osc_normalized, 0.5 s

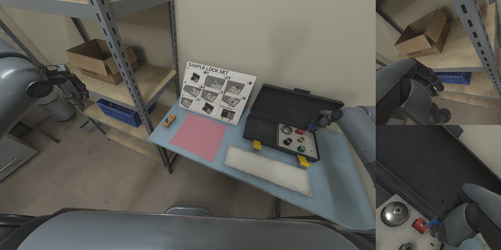R 545 -630 125, 0 1 -100, 95 -30 0, 1, tips 17 37 123, 24 56 124, 6 54 124, -13 42 57. L 459 402 341, -1 0 -100, -94 -34 1, 34, tips 17 -22 124, 26 -72 125, 6 -72 124, -15 -72 121. Base. Camera 125 3 644, 61 3 -79, 4 -100 0

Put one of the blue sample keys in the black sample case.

[-0.041, -0.272, -0.142, 0.004, -0.002, -0.127, 1.00, 0.000, 0.000, 0.000, 0.000, 0.000, 0.000, 0.000, 0.000, 0.000, 0.000, 0.000, 0.000, 0.000, 0.000, 0.000, 0.000, 0.000, 0.000, 0.29, 0.000, 0.000, 0.000, 0.000, 0.000, 0.000, 0.000, 0.000, 0.000, 0.000, 0.000, 0.000, 0.000, 0.000, 0.000]
